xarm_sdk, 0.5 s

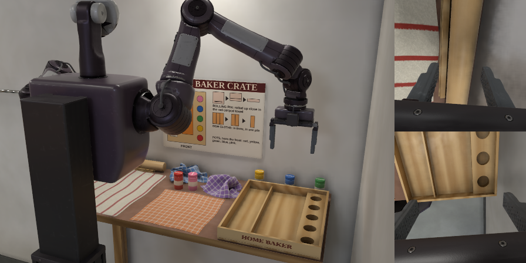R 311 -524 298, 0 0 -100, 0 -100 0, 110. L 620 217 79, 29 0 -96, 96 1 29, 55. Base. Camera -828 -661 672, 89 35 -28, 37 -93 0
right.set_servo_cartesian([311.1, -524.3, 297.7, -179.9, 0.1, 0.0])
right.set_gripper_position(850)
left.set_servo_cartesian([619.6, 217.1, 78.8, 163.1, 0.1, 90.4])
left.set_gripper_position(423)
base.move(0.0, 0.0, 0.0)

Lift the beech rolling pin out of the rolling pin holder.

right.set_servo_cartesian([311.2, -524.3, 297.6, -179.9, 0.1, 0.0])
left.set_servo_cartesian([623.0, 217.1, 66.1, 163.1, 0.1, 89.9])
